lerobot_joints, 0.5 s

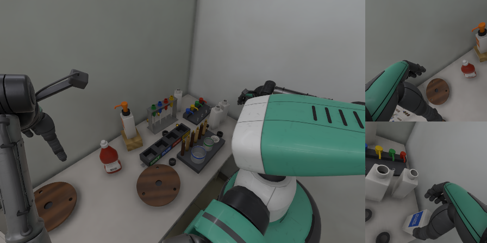R joints 78 131 -67 136 75 -60 55, 322 -501 193, 0 1 -100, 78 -62 0, 73, tips 15 2 125, 21 91 125, 4 91 125, -12 91 122, -28 93 108. L joints 109 58 -41 91 75 -114 23, 481 352 472, 0 -1 -100, -100 0 0, 96, tips 15 12 123, 21 -106 124, 4 -106 125, -13 -107 122, -28 -104 102. Torso joints 206. Base. Camera 97 348 800, 45 -57 -69, -74 -67 7
{"right_j1.pos": 78.0, "right_j2.pos": 131.4, "right_j3.pos": -67.1, "right_j4.pos": 135.8, "right_j5.pos": 75.1, "right_j6.pos": -59.5, "right_j7.pos": 54.6, "right_grip.pos": 76, "right_thumb_x.pos": 15.1, "right_thumb_y.pos": 2.5, "right_thumb_z.pos": 124.6, "right_index_x.pos": 21.0, "right_index_y.pos": 90.6, "right_index_z.pos": 125.1, "right_middle_x.pos": 4.1, "right_middle_y.pos": 91.1, "right_middle_z.pos": 125.3, "right_ring_x.pos": -12.4, "right_ring_y.pos": 91.4, "right_ring_z.pos": 121.6, "right_little_x.pos": -27.9, "right_little_y.pos": 93.3, "right_little_z.pos": 107.7, "left_j1.pos": 109.0, "left_j2.pos": 58.2, "left_j3.pos": -40.6, "left_j4.pos": 90.6, "left_j5.pos": 75.0, "left_j6.pos": -114.4, "left_j7.pos": 23.2, "left_grip.pos": 100, "left_thumb_x.pos": 15.0, "left_thumb_y.pos": 12.0, "left_thumb_z.pos": 123.1, "left_index_x.pos": 21.1, "left_index_y.pos": -105.7, "left_index_z.pos": 124.2, "left_middle_x.pos": 4.0, "left_middle_y.pos": -106.2, "left_middle_z.pos": 125.3, "left_ring_x.pos": -12.5, "left_ring_y.pos": -106.9, "left_ring_z.pos": 121.5, "left_little_x.pos": -28.1, "left_little_y.pos": -104.4, "left_little_z.pos": 102.2, "t1.pos": 205.9, "forward.pos": 0.0, "left.pos": 0.0, "turn_left.pos": 0.0}

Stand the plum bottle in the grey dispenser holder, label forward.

{"right_j1.pos": 81.2, "right_j2.pos": 134.6, "right_j3.pos": -66.8, "right_j4.pos": 131.5, "right_j5.pos": 87.0, "right_j6.pos": -56.1, "right_j7.pos": 28.8, "right_grip.pos": 50, "right_thumb_x.pos": 15.3, "right_thumb_y.pos": 12.9, "right_thumb_z.pos": 124.7, "right_index_x.pos": 21.0, "right_index_y.pos": 75.6, "right_index_z.pos": 125.2, "right_middle_x.pos": 4.1, "right_middle_y.pos": 77.2, "right_middle_z.pos": 125.4, "right_ring_x.pos": -12.4, "right_ring_y.pos": 77.9, "right_ring_z.pos": 121.7, "right_little_x.pos": -27.7, "right_little_y.pos": 79.4, "right_little_z.pos": 109.0, "left_j1.pos": 109.0, "left_j2.pos": 58.1, "left_j3.pos": -40.7, "left_j4.pos": 90.6, "left_j5.pos": 75.0, "left_j6.pos": -114.4, "left_j7.pos": 23.2, "left_grip.pos": 100, "left_thumb_x.pos": 15.0, "left_thumb_y.pos": 12.0, "left_thumb_z.pos": 123.1, "left_index_x.pos": 21.1, "left_index_y.pos": -105.7, "left_index_z.pos": 124.2, "left_middle_x.pos": 4.0, "left_middle_y.pos": -106.2, "left_middle_z.pos": 125.3, "left_ring_x.pos": -12.5, "left_ring_y.pos": -106.9, "left_ring_z.pos": 121.5, "left_little_x.pos": -28.1, "left_little_y.pos": -104.4, "left_little_z.pos": 102.2, "t1.pos": 205.9, "forward.pos": 0.1, "left.pos": 0.1, "turn_left.pos": 0.0}
